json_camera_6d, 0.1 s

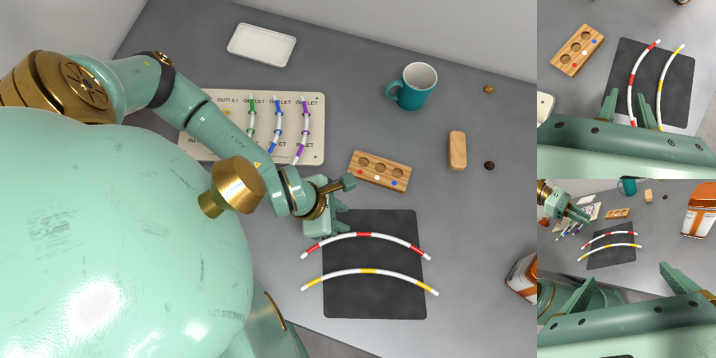R 312 350 746, -9 -55 83, 100 -4 8, 110. L 149 79 913, 59 28 76, 2 93 -36, 30. Base. Camera 1823, -4 -38 -92
{"right": {"position": [0.312, 0.350, 0.746], "rotation": [0.005, -0.835, -0.550, 0.996, -0.044, 0.076], "gripper": 0.110}, "left": {"position": [0.149, 0.079, 0.913], "rotation": [0.810, -0.232, -0.538, 0.024, 0.931, -0.365], "gripper": 0.030}, "base": [0.000, 0.000, 0.000]}

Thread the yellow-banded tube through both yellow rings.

{"right": {"position": [0.312, 0.350, 0.746], "rotation": [0.005, -0.835, -0.550, 0.996, -0.044, 0.076], "gripper": 0.110}, "left": {"position": [0.181, 0.113, 0.902], "rotation": [0.808, -0.123, -0.576, -0.116, 0.926, -0.360], "gripper": 0.030}, "base": [0.000, 0.000, 0.000]}
